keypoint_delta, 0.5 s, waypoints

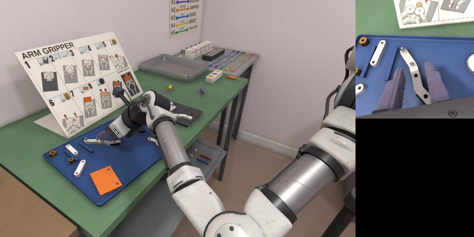R -215 420 569, -74 62 25, 32 0 95, 30. Base. Camera 467, 2 53 85, 100 -4 0

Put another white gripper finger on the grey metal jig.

R499526500501501496501502497 B500500500
